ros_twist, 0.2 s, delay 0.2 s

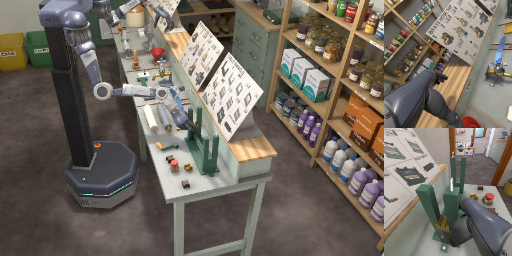R 679 -364 102, 61 21 -77, 31 -95 -1, 41, tips 15 19 124, 23 75 126, 7 75 125, -10 41 65, -22 39 59. L 431 437 319, 0 0 -100, -97 26 0, 96, tips 15 12 123, 21 -106 124, 4 -106 125, -13 -107 122, -28 -104 102. Base. Camera 721 -1876 1243, -3 79 -61, 100 5 2

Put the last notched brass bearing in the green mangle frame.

right_twist: {linear: {x: -0.092, y: -0.035, z: 0.120}, angular: {x: 0.00, y: 0.00, z: 0.00}}
right_gripper: {position: 0.041}
right_thumb: {thumb_x: 0.000, thumb_y: 0.000, thumb_z: 0.000}
right_index: {index_x: 0.000, index_y: 0.000, index_z: 0.000}
right_middle: {middle_x: 0.000, middle_y: 0.000, middle_z: 0.000}
right_ring: {ring_x: 0.000, ring_y: 0.000, ring_z: 0.000}
right_little: {little_x: 0.000, little_y: 0.000, little_z: 0.000}
left_twist: {linear: {x: 0.000, y: 0.000, z: 0.000}, angular: {x: 0.00, y: 0.00, z: 0.00}}
left_gripper: {position: 0.096}
left_thumb: {thumb_x: 0.000, thumb_y: 0.000, thumb_z: 0.000}
left_index: {index_x: 0.000, index_y: 0.000, index_z: 0.000}
left_middle: {middle_x: 0.000, middle_y: 0.000, middle_z: 0.000}
left_ring: {ring_x: 0.000, ring_y: 0.000, ring_z: 0.000}
left_little: {little_x: 0.000, little_y: 0.000, little_z: 0.000}
cmd_vel: {linear: {x: 0.000, y: 0.000}, angular: {z: 0.00}}
